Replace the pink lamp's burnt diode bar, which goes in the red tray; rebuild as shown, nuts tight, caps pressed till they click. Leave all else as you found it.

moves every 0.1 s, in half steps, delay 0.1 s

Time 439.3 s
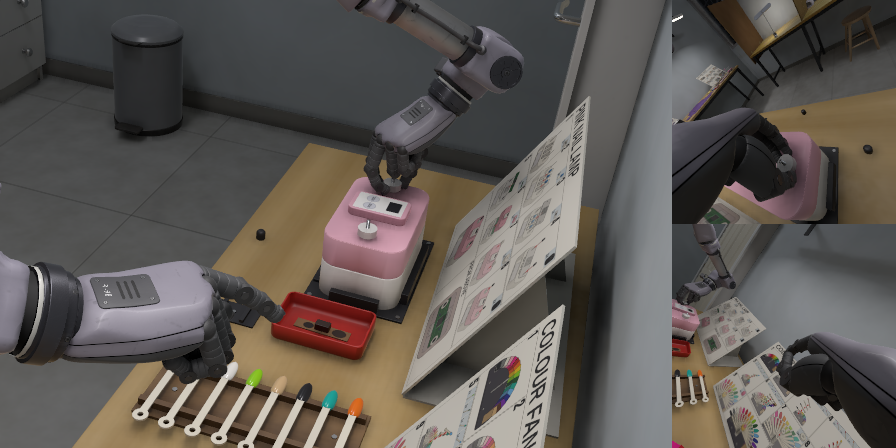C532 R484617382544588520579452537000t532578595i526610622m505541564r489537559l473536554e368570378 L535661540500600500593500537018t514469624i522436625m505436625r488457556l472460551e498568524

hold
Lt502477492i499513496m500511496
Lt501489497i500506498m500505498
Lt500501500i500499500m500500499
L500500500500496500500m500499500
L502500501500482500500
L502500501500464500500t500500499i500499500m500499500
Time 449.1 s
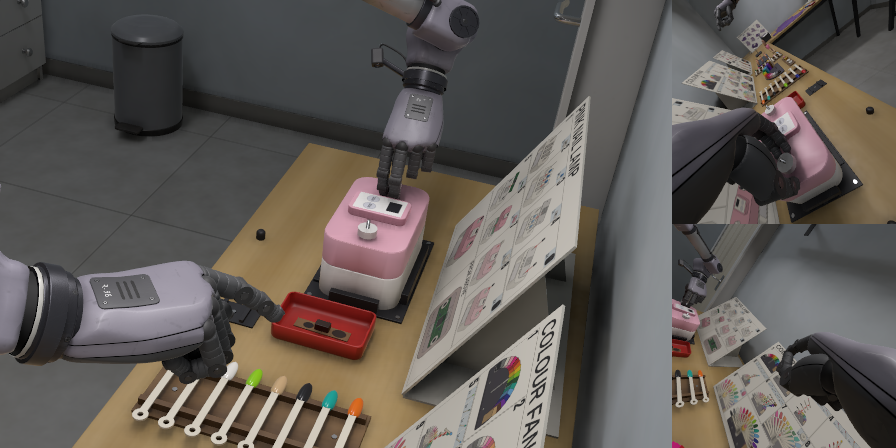C532 R484617382544588520579452537000t532578595i526610622m505541564r489537559l473536554e368569378 L535661540499600502506498600034t515478624i523429625m505428625r489460564l473462557e472570550

L496500499497394498500
L497502498498400499500
L498502499500408497500
L500502497500414497500i500499500
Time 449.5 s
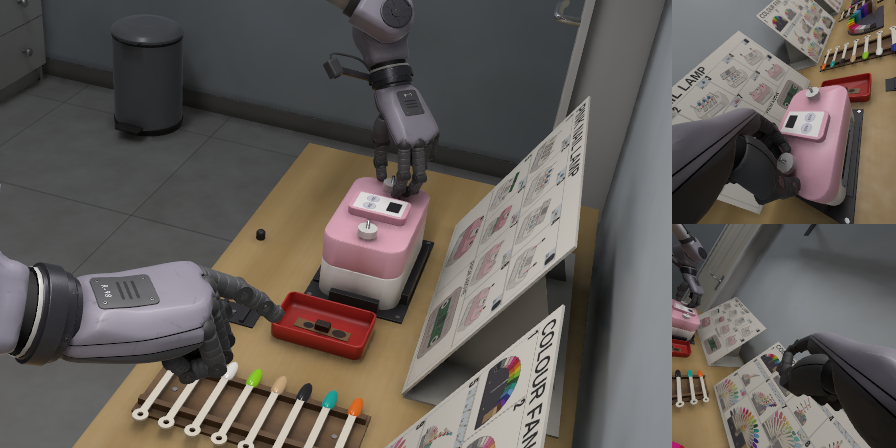C532 R484617382544588520579452537000t532578595i526610622m505541564r489537559l473536554e368569378 L534661540498600500436499577033t515478625i523429625m505428625r489460566l473462559e452568557

L497500498500420497500
L500500497501424498500
L500500497501424498500
L501500496502426497500
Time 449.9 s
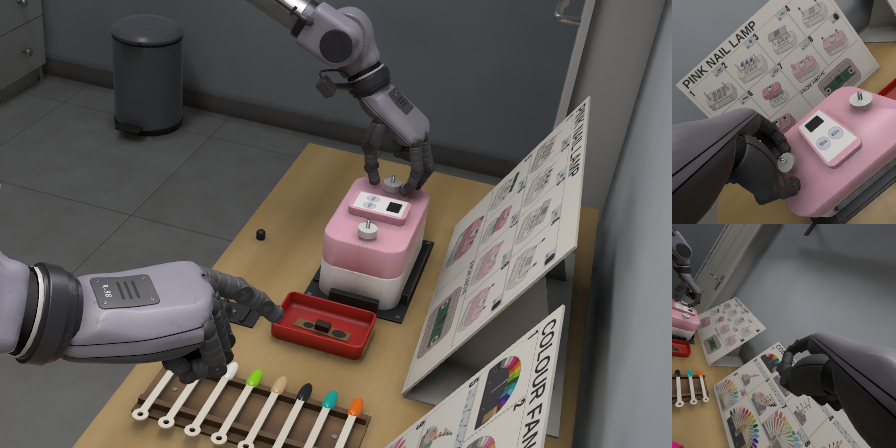C532 R484617382544588520579452537000t532578595i526610622m505541564r489537559l473536554e368570378 L534661540498600499404499528034t515478625i523428625m505428625r489460566l473462559e441574549

L500502497502428497500
L502502497501418498500
L501502498503406500500
L501500498503396500500
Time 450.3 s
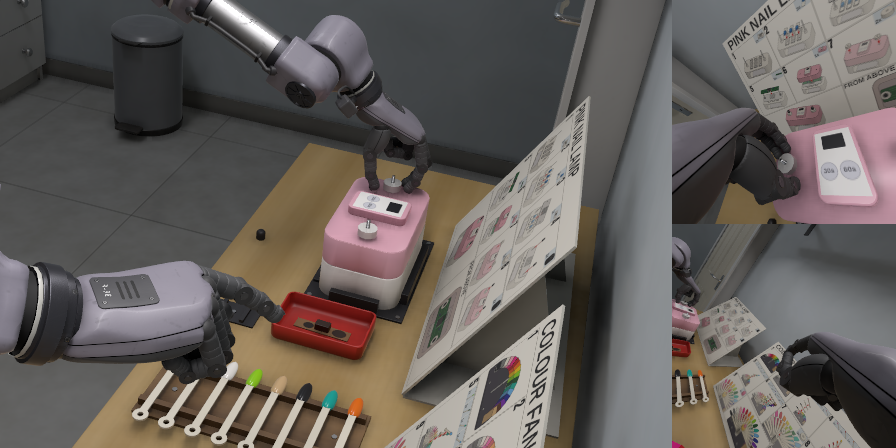C532 R484617382544588520579452537000t532578595i526610622m505541564r489537559l473536554e368570378 L535661539499600499408499461034t515478625i523428625m505428625r489460566l473462559e438579537

L501500498503394500500
L503500500503394500500
L503500500502392501500
L501500498502394501500
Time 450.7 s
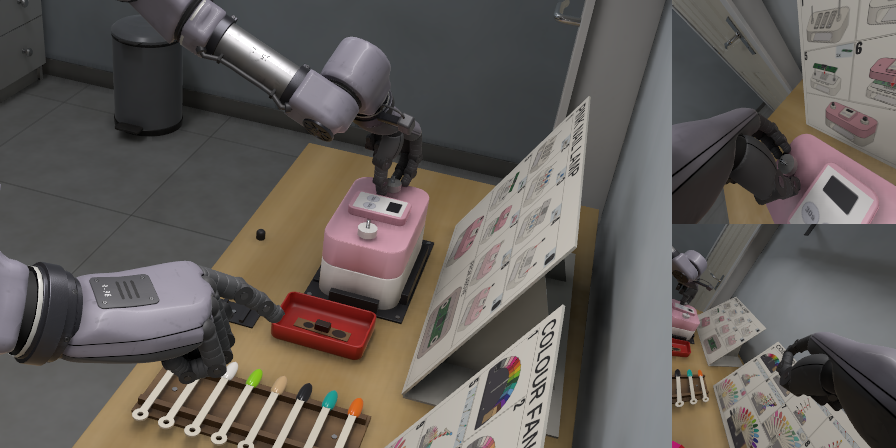C532 R484617382544588520579452537000t532578595i526610622m505541564r489537559l473536554e368570378 L535661539501600498464499407034t515478625i523428625m505428625r489460566l473462559e449584522

L501500498502392504500
L501500498502394504500
L503500500500392503500
L500500500500398503500
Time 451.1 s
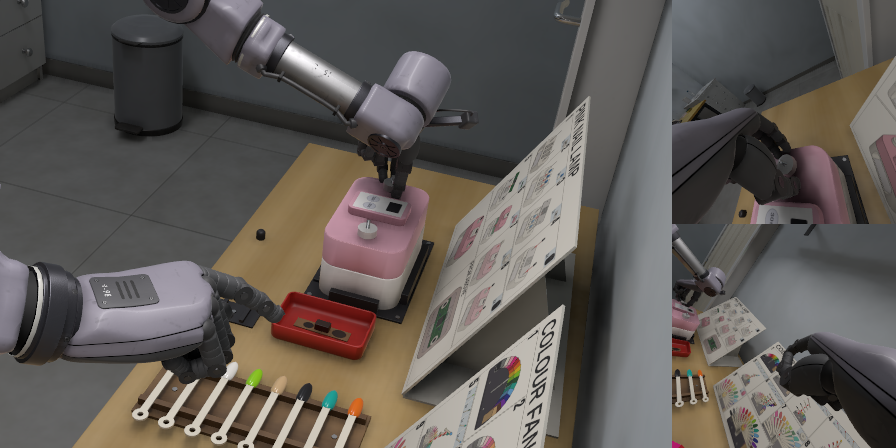C532 R484617382544588520579452537000t532578595i526610622m505541564r489537559l473536554e367570378 L535661539501600499532499405034t515478625i523428625m505428625r489460566l473462559e469583515

L499500502500402503500
L498500499500420503500
L498500499499444504500
L498500499498468503500
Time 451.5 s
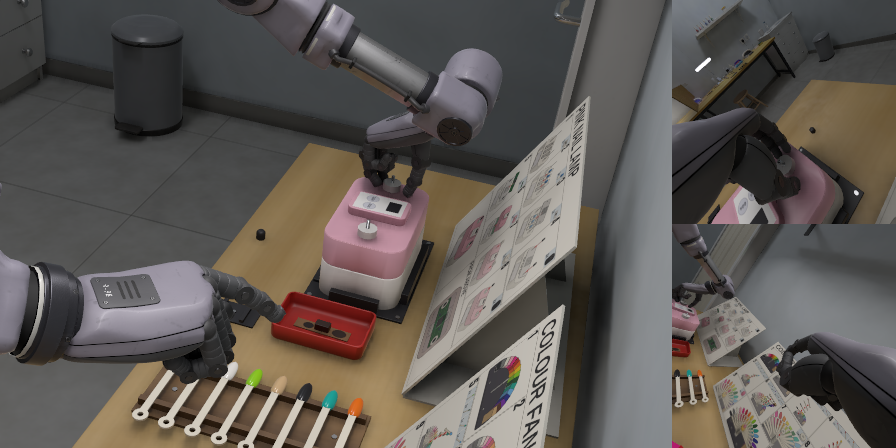C532 R484617382544588520579452537000t532578595i526610622m505541564r489537559l473536554e367570378 L535661539500600500585500448034t515478625i523428625m505428625r489460566l473462559e485577515

hold
L497500500500498500500
hold
L500500500
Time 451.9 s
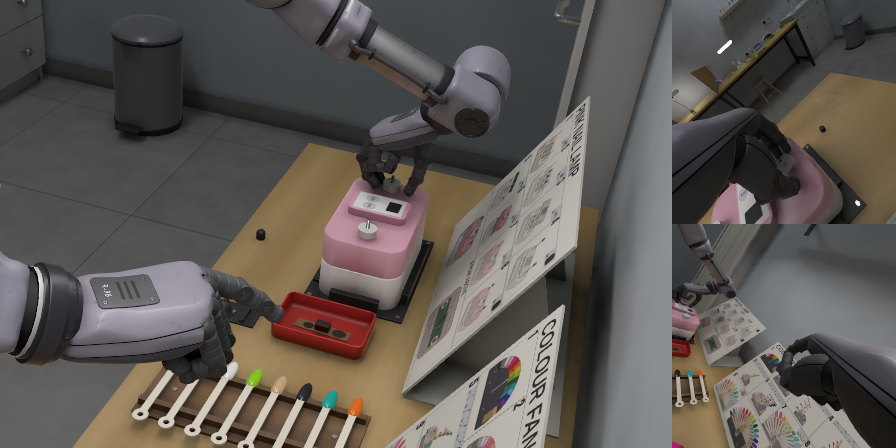C532 R484617382544588520579452537000t532578595i526610622m505541564r489537559l473536554e368570378 L535661539500600500588499453034t515478625i523428625m505428625r489460566l473462559e486577515

Lt500499500m500501500
Lt500495500i500503500m500504500
Lt500494500i499507500m500505500
L500500500500502500500t500495500i499509500m500505500
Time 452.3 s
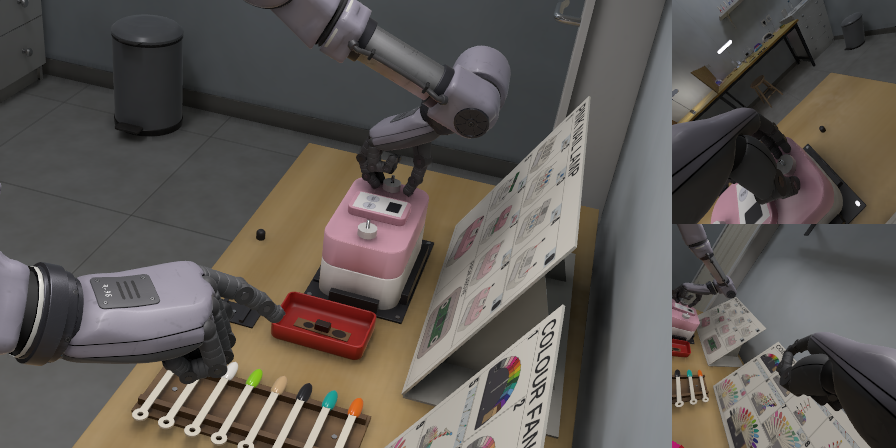C532 R484617382544588520579452537000t532578595i526610622m505541564r489537559l473536554e368570378 L535661539500600500588500452027t515474625i522431625m505432625r489460566l473462559e486577515

Lt500495500i500504500m500505500
L500500500500502500500t500495500i500499500m500505500
Lt500492498i500503499m500503499
L500500500500512500500t501483494i499510497m500508496r500499498l500500498
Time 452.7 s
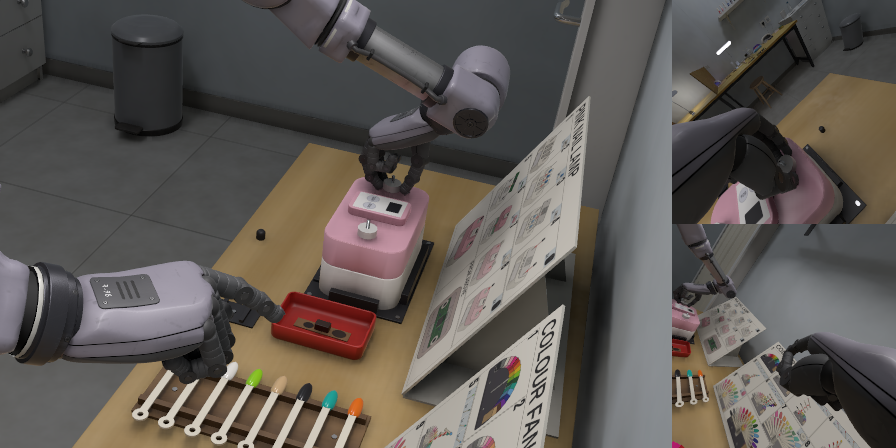C532 R484617382544588520579452537000t532578595i526610622m505541564r489537559l473536554e368570378 L535661540500600500587500451022t515471625i522434625m505435626r489460566l473462559e486577515

L498500499500530500500t502481493i499511497m500509495r500500497
L498500499500554500500t502480493i499511497m500511495r500500497l500500498
L498500499500578500500t501479493i499511497m500511496r500500497l500500498
L498500499500596500500t501476491i499512496m500512495r500500497l500500498
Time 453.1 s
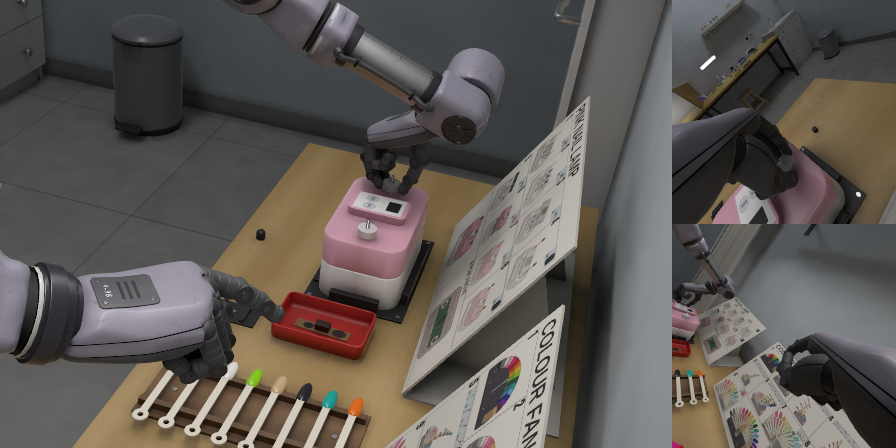C532 R484617382544588520579452537000t532578595i526610622m505541564r489537559l473536554e368570378 L535661539500600499562499422018t516469624i522436625m505435625r489460562l473462556e476581514

L498500499501602498500t501473490i499514496m500514495r500500497l500500498
L498500499501606498500m500514494r500499497l500500498
L497500500501604498500r500499497l500499498
L497500500501608498500t502473489l500499498
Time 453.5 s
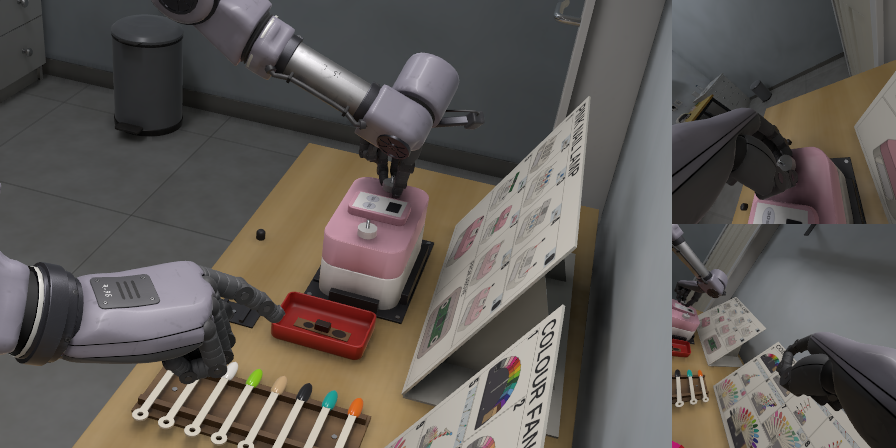C532 R484617382544588520579452537000t532578595i526610622m505541564r489537559l473536554e368570378 L535661539499600500501500400018t515469624i522437625m505436625r488459558l473462554e456585518

L496500502500610497500
L496500502498606499500r500499499l500499498
L496500502498608499500
L496500502498604499500
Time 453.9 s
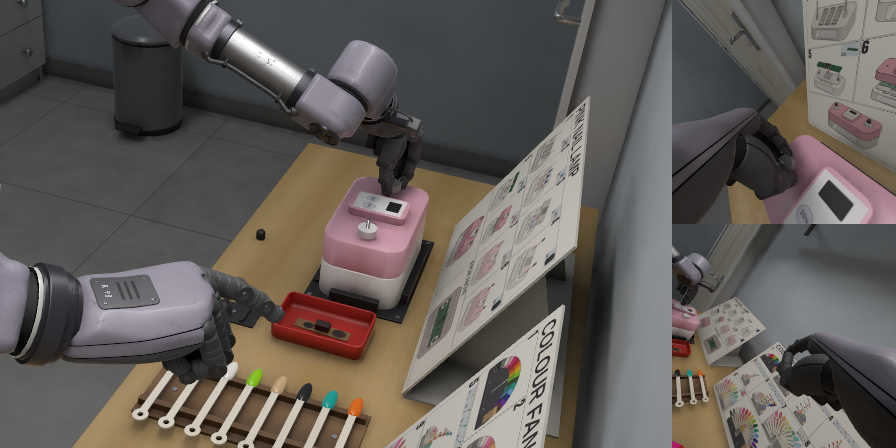C532 R484617382544588520579452537000t532578595i526610622m505541564r489537559l473536554e368569378 L535661539499600500428499431018t515469624i522437625m505435625r488458557l472460552e440582531

L496500502498598499500
L498500503500592497500
L498500503500584497500
L499500504500578500500
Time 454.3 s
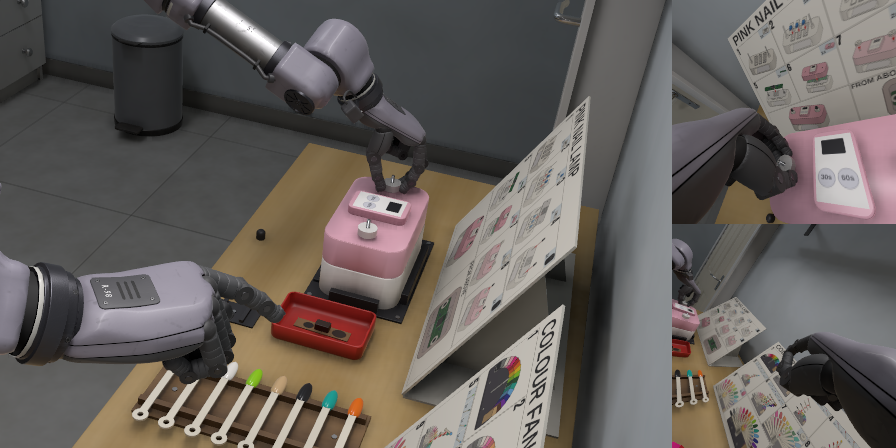C532 R484617382544588520579452537000t532578595i526610622m505541564r489537559l473536554e368569378 L534661539500600500400500501018t515469624i522437625m505435625r488458556l472460551e438576544

L499500504499576502500
L499500504499574502500
L500502503499574502500
L500502503499580502500
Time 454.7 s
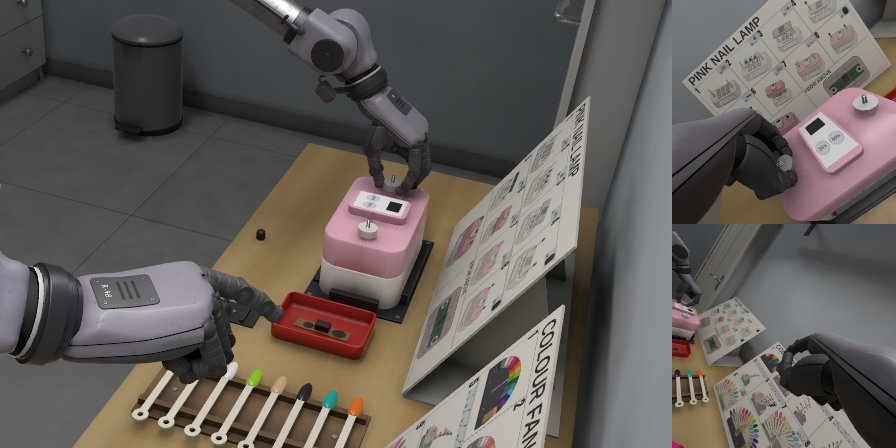C532 R484617382544588520579452537000t532578595i526610622m505541564r489537559l473536554e368569378 L534662539500600501412500548018t516469624i522437625m505436625r488458556l472460551e446570555

L500502503499586502500
L502500501499592502500
L502500501500598500500
L503500502498606499500
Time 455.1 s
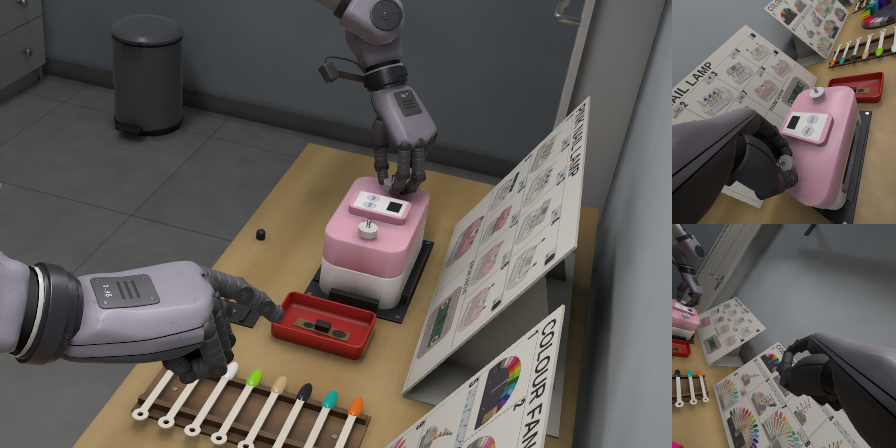C532 R484617382544588520579452537000t532578595i526610622m505541564r489537559l473536554e368570378 L534662540500600501459499591018t516469624i522437625m505436625r488458556l472460551e463568555

L502500501499606502500
L503502500500606503500
L503502500500608503500
L501500498502606501500
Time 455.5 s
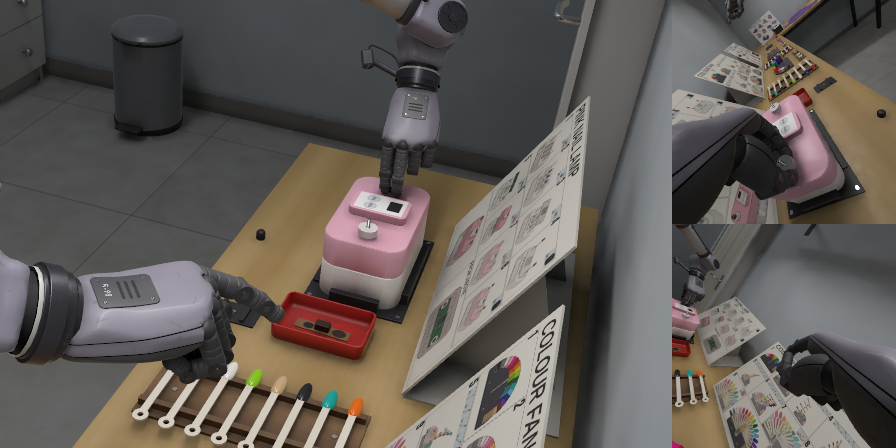C532 R484617382544588520579452537000t532578595i526610622m505541564r489537559l473536554e368570378 L535662540501600500536500593017t517469624i522436625m505436625r488458556l472460551e486569539

L500500497502600501500
L500500497502590501500t499474489r500499499
L500500497502568501500
L498500499503544502500
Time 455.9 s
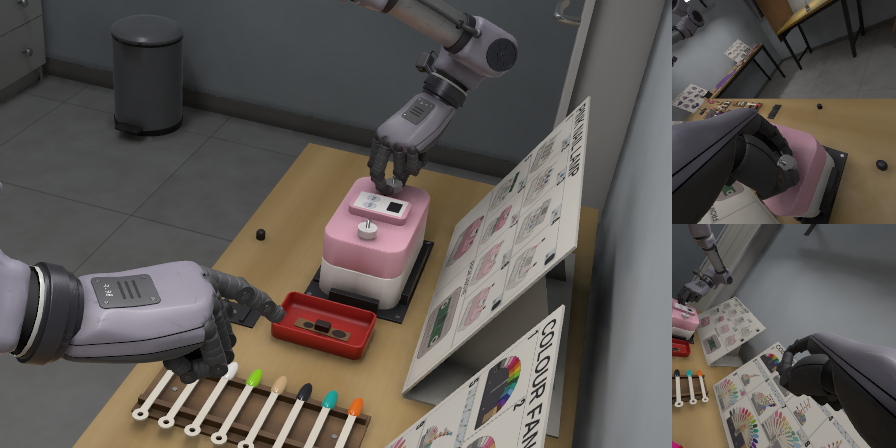C532 R484617382544588520579452537000t532578595i526610622m505541564r489537559l473536554e368570378 L535661540501600499589500545017t518469624i522436625m505438625r488457556l472460551e498567525

L497500500503522502500t497473490i499515495m500510495
hold
hold
Lt497474490i499514495
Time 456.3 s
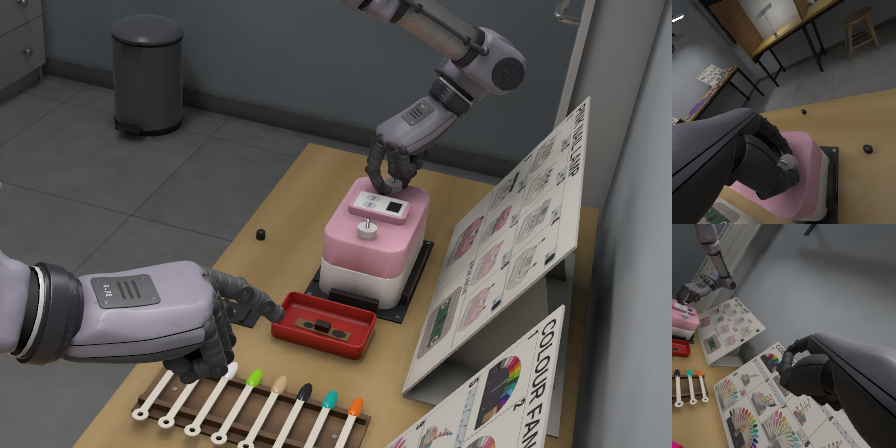C532 R484617382544588520579452537000t532578595i526610622m505541564r489537559l473536554e368570378 L535661540500600500593500537017t518469624i522436625m505438625r488457555l472460551e499567523

Lt496477492i499512496m500508497
Lt497486496i500508498m500505498
Lt500497500i500501500m500501500
L499500502500500500500t501500500i500499500m500499500
Lt501500500
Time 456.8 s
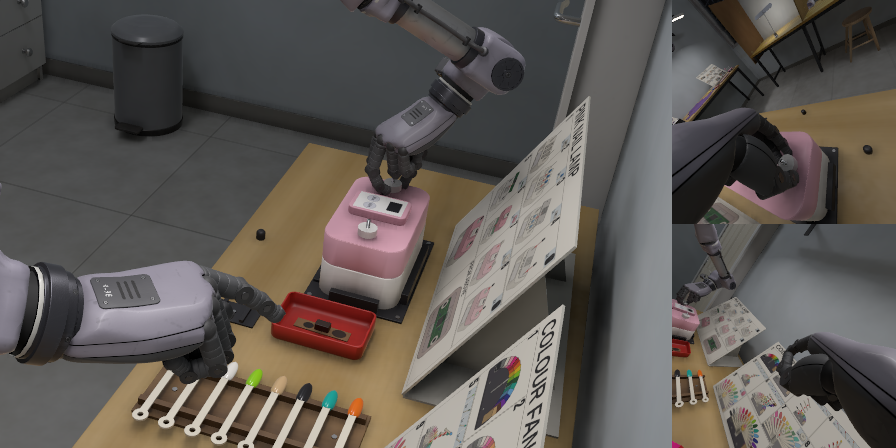C532 R484617382544588520579452537000t532578595i526610622m505541564r489537559l473536554e368570378 L535661540500600500593500537020t518471625i522435626m505437625r488457555l472460551e499567523

L500502500500494500500t500500499i500499499m500499499
L500502500500484500500t500501500i500499500
L498500499500472500500t500504500i500496500m500496500
L497500500500454500500t498508500i501493500m500492500r500502504l500501503
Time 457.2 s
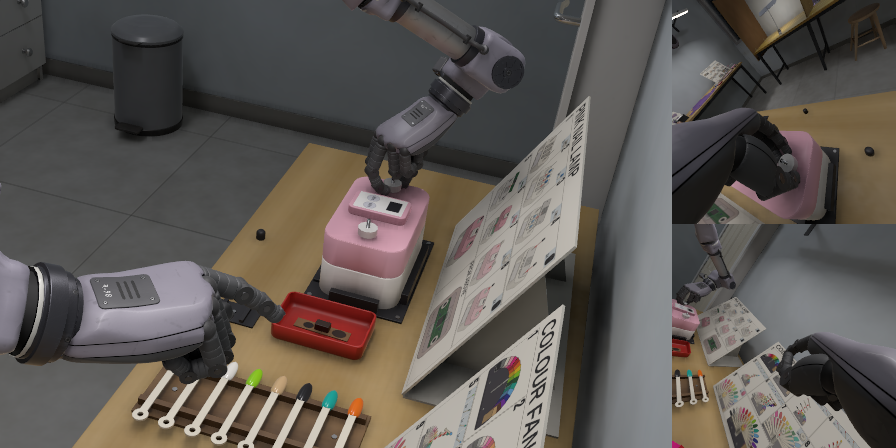C532 R484617382544588520579452537000t532578595i526610622m505541564r489537559l473536554e368570378 L535661540500600501588500548024t518473625i522432625m505434625r488457555l472460551e498567525

L497500500498440499500t497508500r500501505l501502505
L499500502498436499500i500497500m500497501r500501506l501502506
L498502499497442500500t499500500i500501500r500501506l500501505
L501502496497456500500m500499501
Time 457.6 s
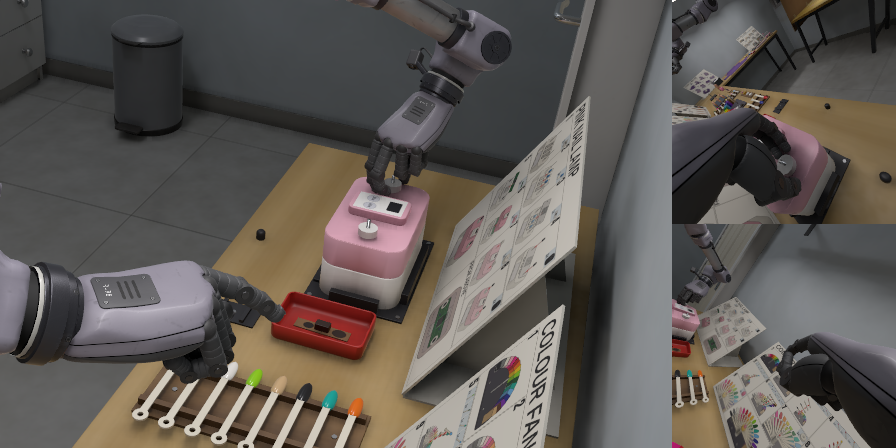C532 R484617382544588520579452537000t532578595i526610622m505541564r489537559l473536554e368569378 L535661540500600501563500578037t515480625i523427625m505429625r488459561l473463557e490569535

L501500498498472499500t500498500r500501503
L498500499498486499500l500500501
Lm500498500r500500501
hold
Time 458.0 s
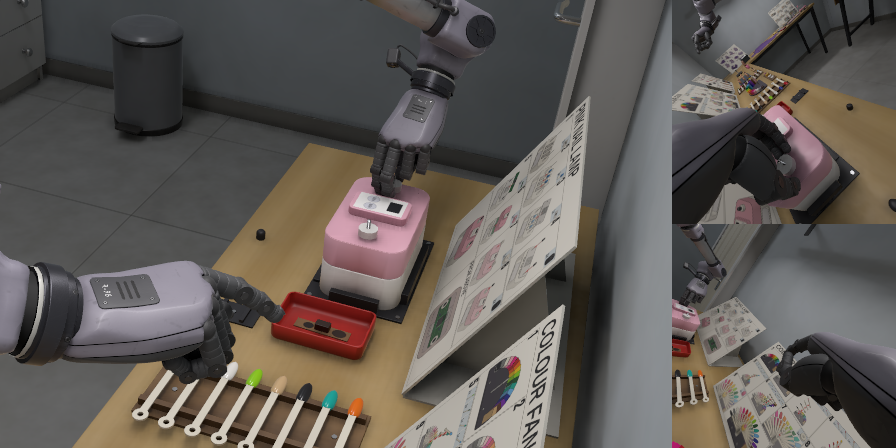C532 R484617382544588520579452537000t532578595i526610622m505541564r489537559l473536554e368570378 L535661540500600499548501588034t515478624i523428625m505429625r489460565l473462559e487569539

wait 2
Lt500499500i500501500m500499501
Lt500495500i500504500m500504500
Lt500495500i499507500m500505500
L500502500503502500500t500495500i500505500m500505500
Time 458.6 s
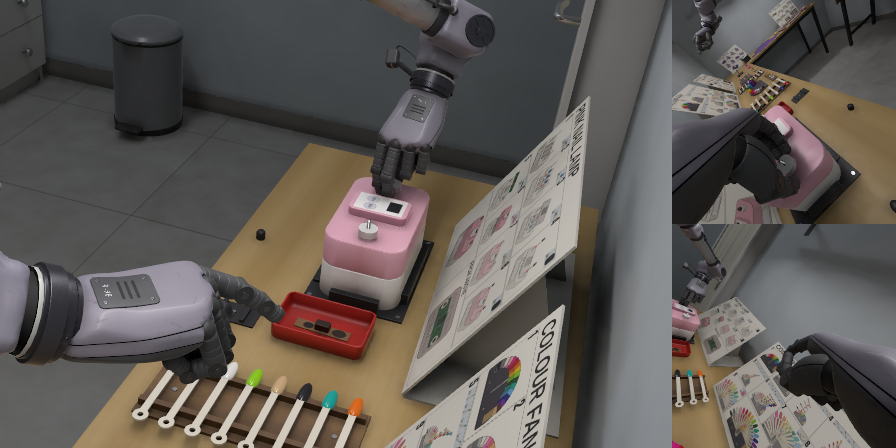C532 R484617382544588520579452537000t532578595i526610622m505541564r489537559l473536554e368570378 L535661540500600499548501588027t515475625i522432625m505432625r489460566l473462560e487569539

Lt500495500i500505500m500505500
L500502500500504500500t500495500i500501500m500500499
L500500500500512500500t500499500m500501500
L500502500500524500500t501490497i500506498m500506498r500500499l500500499
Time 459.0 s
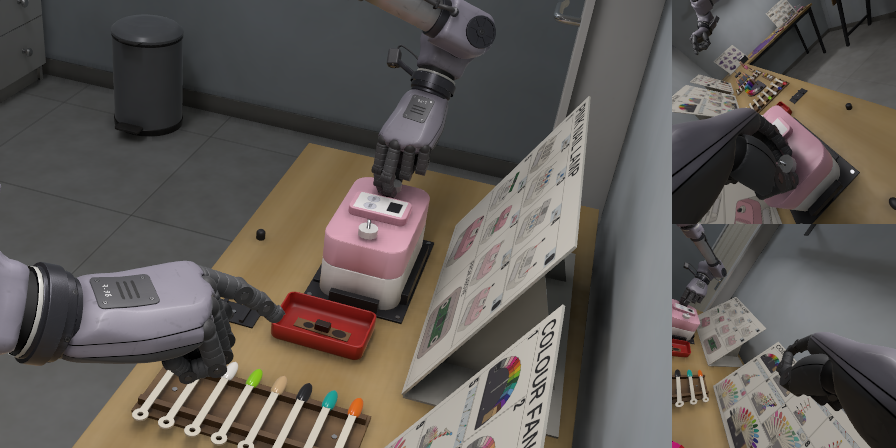C532 R484617382544588520579452537000t532578595i526610622m505541564r489537559l473536554e368570378 L535661540500600500552500586022t515471625i522434626m505434625r489460566l473462560e487569538

L501502498500542500500t501480493i499512496m500512496r500500497l500500497
L500500500500558500500t502474489i499515495m500514494
L501500498500564500500t501475490r500500497l500500497
L500500500502562501500t499474490i499515495m500513494r500500497l500500498
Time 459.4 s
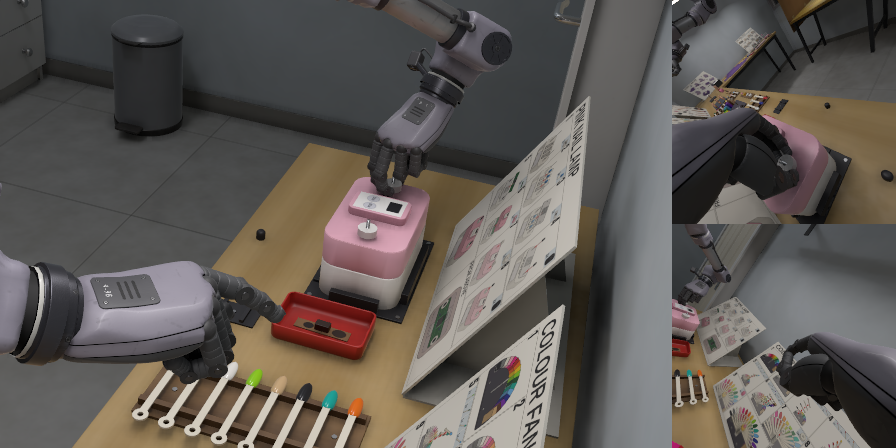C532 R484617382544588520579452537000t532578595i526610622m505541564r489537559l473536554e368570378 L535662540501600500580500560017t518469624i522437625m505436625r489460563l473462556e496568529

L501500498502550501500l500500498
L501500498500536500500t497475490i499513496r500500497l500500498
L501500498500520500500
Lt495475490m500513495r500499497l500499498
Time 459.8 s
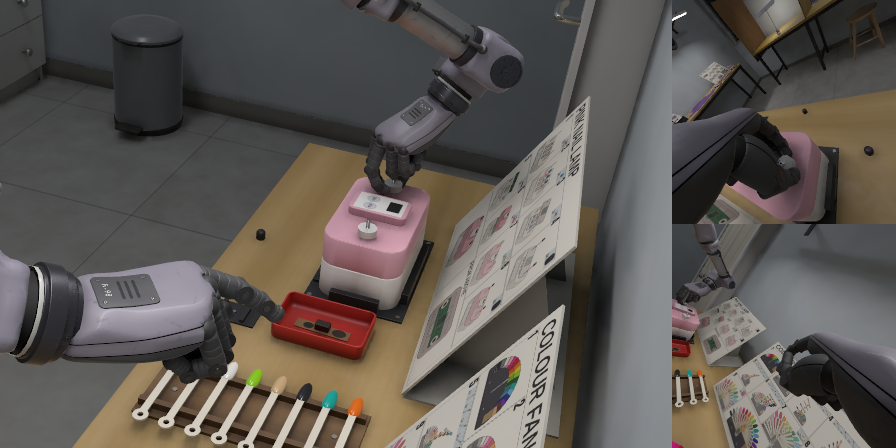C532 R484617382544588520579452537000t532578595i526610622m505541564r489537559l473536554e368570378 L535662540500600500593500537016t520468624i522437625m505436625r489460559l473462554e499567523

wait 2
Lt496487496i500506498m500507497
Lt501500500i500500501m500500499r500501501l500501501
Lt500501500i500499500m500499500
hold
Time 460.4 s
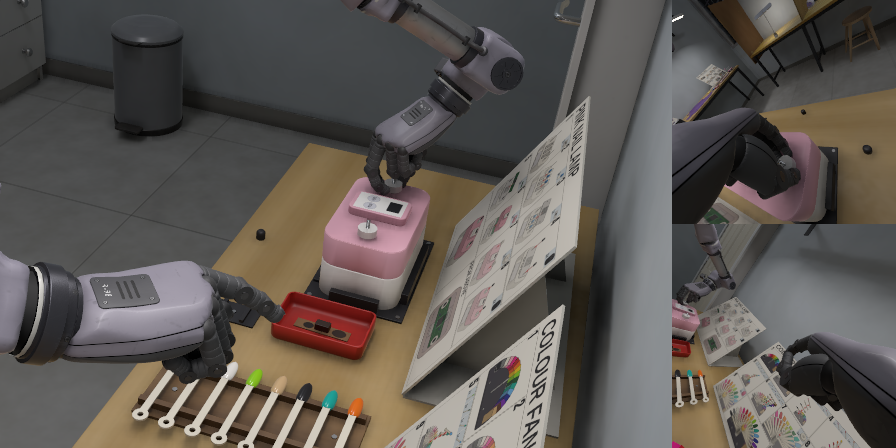C532 R484617382544588520579452537000t532578595i526610622m505541564r489537559l473536554e368570378 L535661540500600500593500537018t521470624i522436626m505435625r488459558l473462553e499567523

Lt499500500i500499500m500499500
L500500500t499501500i500499500m500499500
Lt498505500i500495500m500495500
Lt495507500i501493500m500494500r500500504l500500503
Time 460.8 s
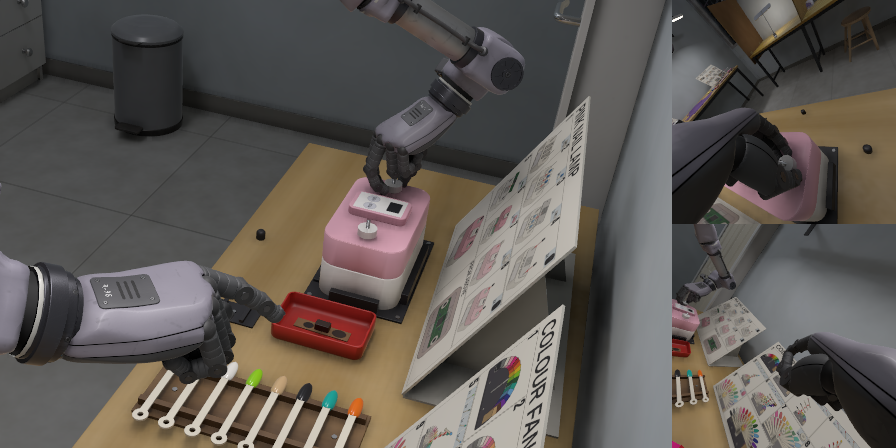C532 R484617382544588520579452537000t532578595i526610622m505541564r489537559l473536554e368570378 L535661540500600500593500536023t521472624i522434625m505433625r488460558l473462553e499567523

Lt494506500i501493500m500496500r500501505l500500504
Lt496503500r500500506l500500504
L500496500r500500504l500500503
L500488500i500501500
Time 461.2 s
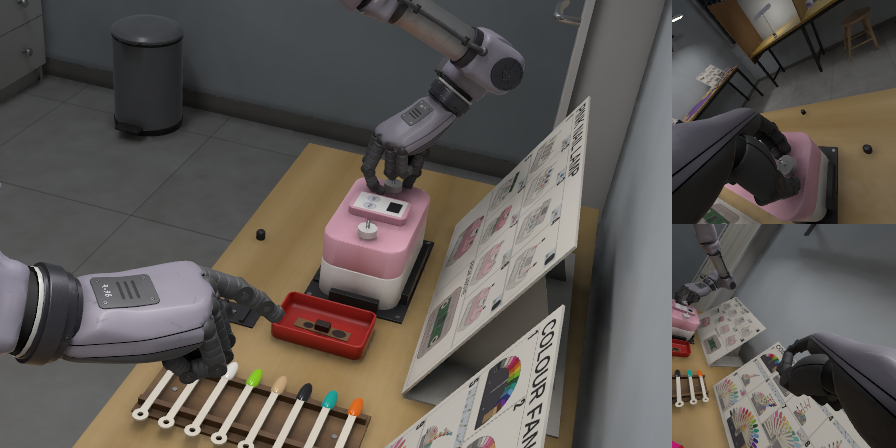C532 R484617382544588520579452537000t532578595i526610622m505541564r489537559l473536554e368570378 L535661540500600500593500536034t515478624i523427625m505429625r489460564l473463558e498568523

L499486502r500500501
Lr500500501l500500501
L498498499t500499500i500501500
hold
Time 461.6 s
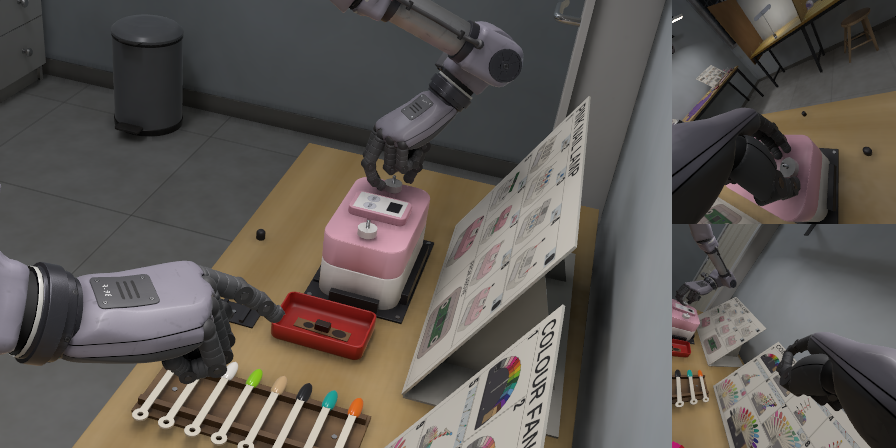C532 R484617382544588520579452537000t532578595i526610622m505541564r489537559l473536554e368570378 L535659540500600500593500536033t515477624i523429625m505429625r489460566l473463560e495569525

L500500500
L500496500500494500500t500498500i500502500m500503500
L500490500500486500500t500497500i500501500m500501500
L499480502500470500500t501489498i500505499m500505499r500500498l500500498
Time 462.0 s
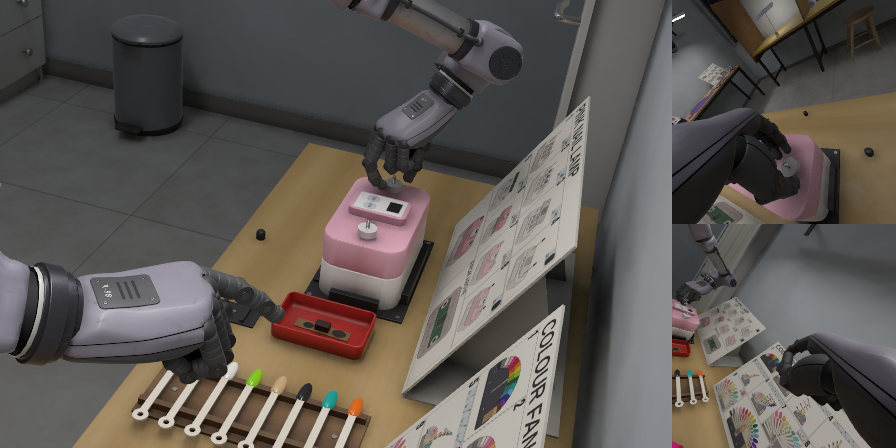C532 R484617382544588520579452537000t532578595i526610622m505541564r489537559l473536554e368570378 L535658539500600500590500544029t515475624i523430625m505431625r489460566l473463560e493570527

L500466503500452500500t500499500i500502500m500502500r500500501l500499500
L495460504500442500500t500495499i500503500m500503500r500500499l500500499
L483466500497440500500t501486496i499507499m500507498r500499498l500500498
L460486498497442500500t500501500i500499500m500501500r500500501l500500501
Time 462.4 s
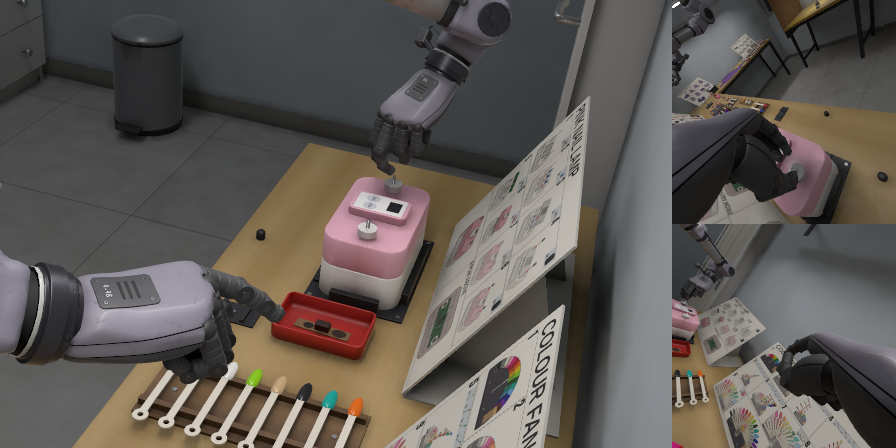C532 R484617382544588520579452537000t532578595i526610622m505541564r489537559l473536554e368569378 L534651540500600501568499573016t516466622i522435625m505435624r489460565l473462558e481570542

L435506498497444500500t499507502i500497501m500497501r500500502
L414526497497446500500
L404542498497446500500
L404552498498448499500
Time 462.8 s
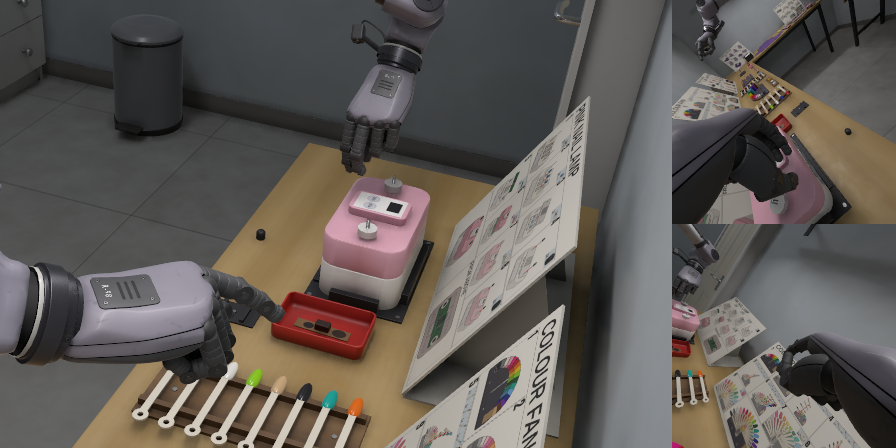C532 R484617382544588520579452537000t532578595i526610622m505541564r489537559l473536554e368569378 L517656539499600501534500594025t515473624i522432626m505433625r489460566l473462560e460567558

L404556498498448499500t500501500
L402556499498446499500
L404556501498448499500
L420554499498456499500
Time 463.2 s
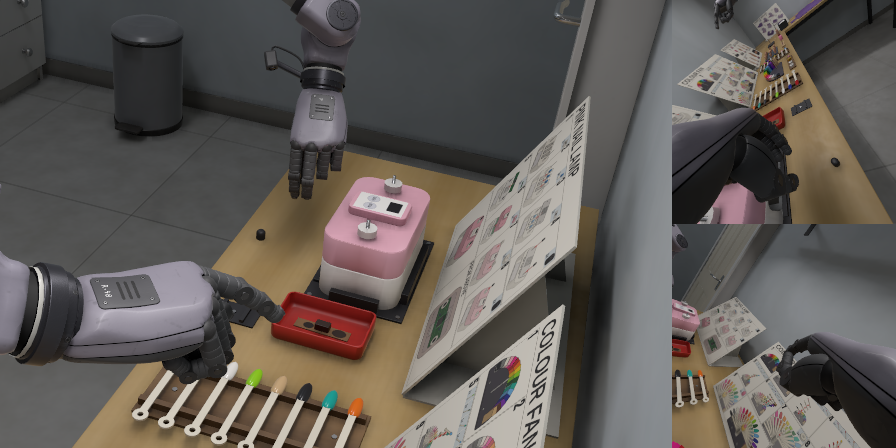C532 R484617382544588520579452537000t532578595i526610622m505541564r489537559l473536554e368569378 L497667539500600500496500600026t515474624i522432626m505433625r489460566l473462560e441563563

L438558498500466500500
L461552499501478498500
L486538500
L497524500500498500500
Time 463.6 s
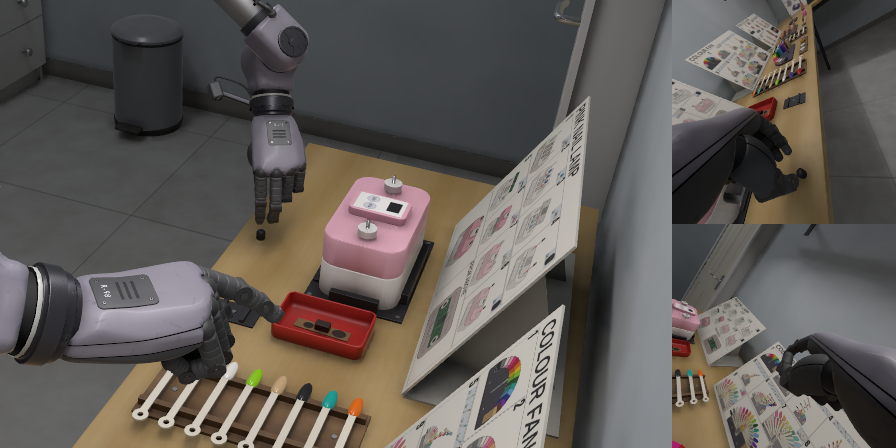C532 R484617382544588520579452537000t532578595i526610622m505541564r489537559l473536554e368570378 L487679539500600500478500598026t515474624i522432626m505433625r489460566l473462560e436566558

L500514500
L498508499
hold
hold
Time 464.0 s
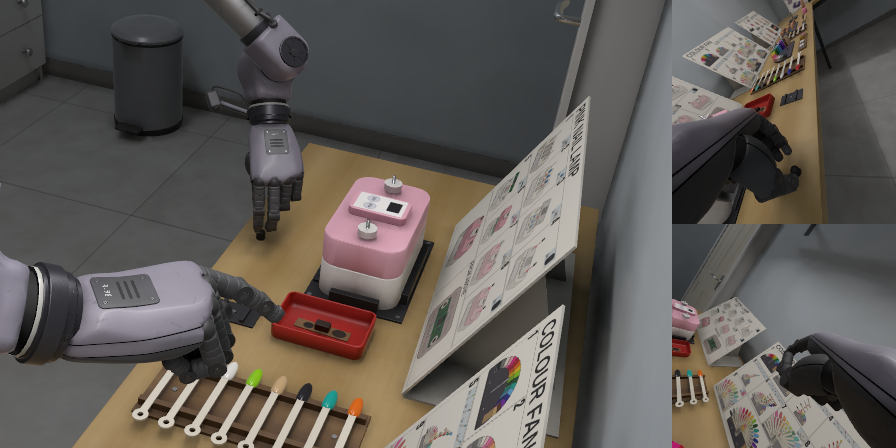C532 R484617382544588520579452537000t532578595i526610622m505541564r489537559l473536554e368570378 L487680539500600500478500598026t515474624i522432626m505433625r489460566l473462560e437568556

L502500501
hold
L500500500
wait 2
L499512502
L499524502
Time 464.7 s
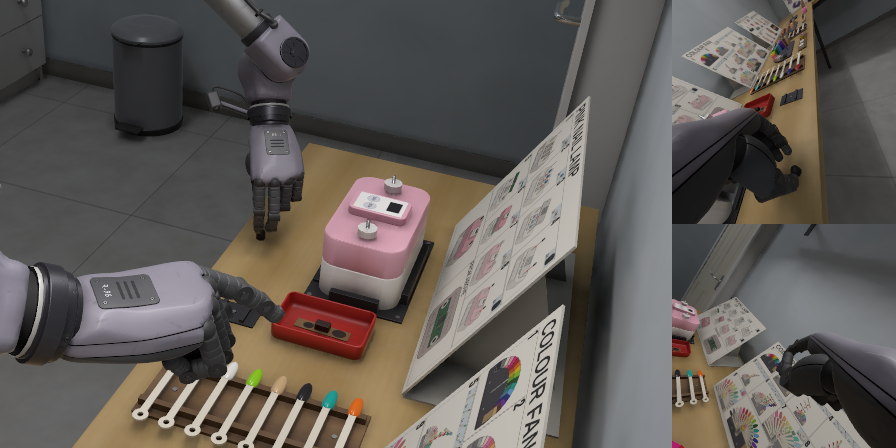C532 R484617382544588520579452537000t532578595i526610622m505541564r489537559l473536554e368570378 L487681539500600500478500598026t515474624i522432626m505433625r489460566l473462560e437569556

L500528500
L500524500
L500514500
L500506500
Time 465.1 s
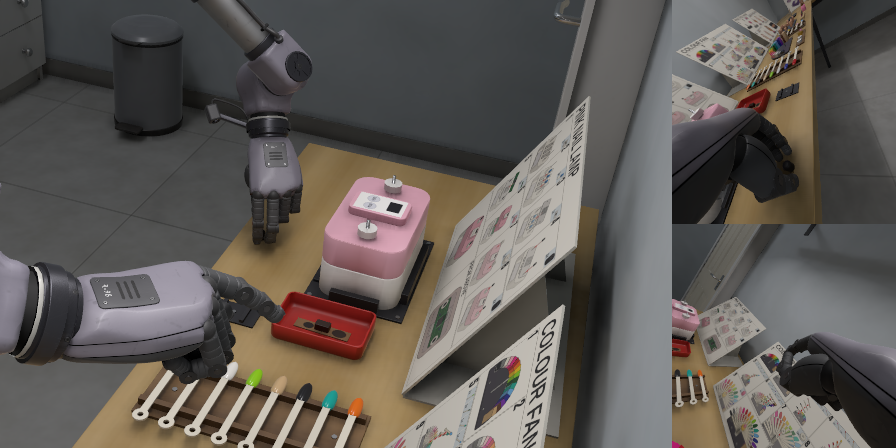C532 R484617382544588520579452537000t532578595i526610622m505541564r489537559l473536554e368570378 L487686539500600500478500598026t515474624i522432626m505433625r489460566l473462560e441572552

hold
hold
Lt500497500i500505500m500503500
Lt500495500i499506500m500505500
Li499507499
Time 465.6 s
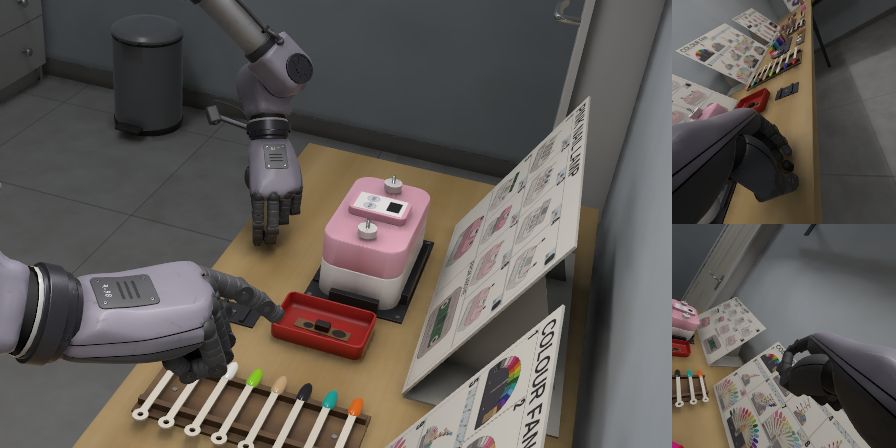C532 R484617382544588520579452537000t532578595i526610622m505541564r489537559l473536554e368570378 L487686539500600500478500598021t515471624i522435626m505435625r489460566l473462560e441572552

Lt500496500i499507499m500505500
Lt500496500i499506500m500505500
Lt500496500m500505500
Lt500495500i500505500m500505500
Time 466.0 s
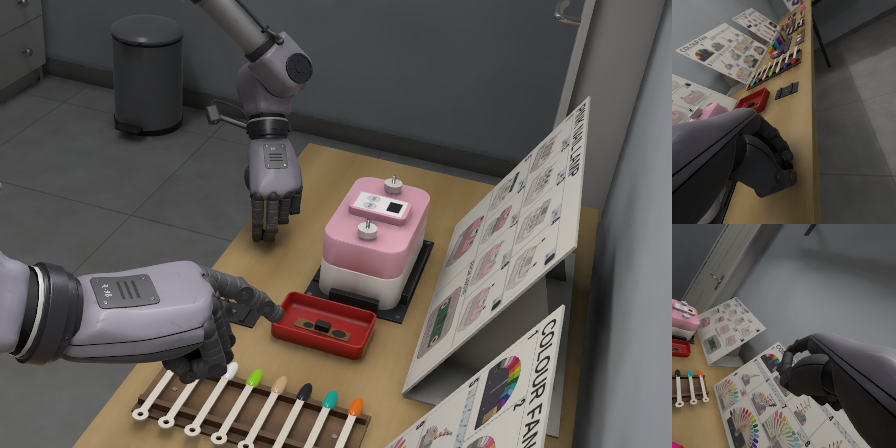C532 R484617382544588520579452537000t532578595i526610622m505541564r489537559l473536554e368570378 L487686539500600500478500598009t515467625i521443626m505442625r489460566l473462560e441572552

Lt500495500i499506500m500505500
Lt500498500m500501500
Lt501494498i500502499m500502499r500500499l500500499
Lt501489496i500503497m500504497r500500497l500500497
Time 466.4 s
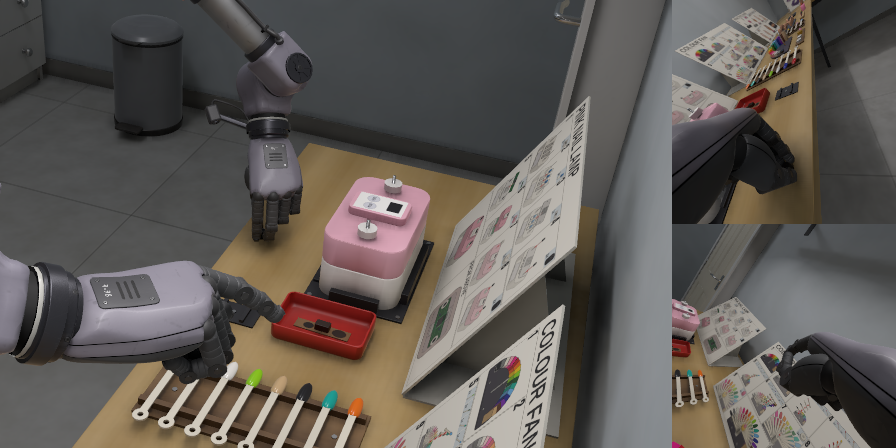C532 R484617382544588520579452537000t532578595i526610622m505541564r489537559l473536554e368570378 L487686539500600500478500598007t515467625i521445626m505443626r489460566l473462560e441572552

Lt501486495i500505497m500505497
Lt501490497i500505498r500500497l500500498
Lt500493498i500504499m500504498r500500497l500500498
Lr500500497l500500498
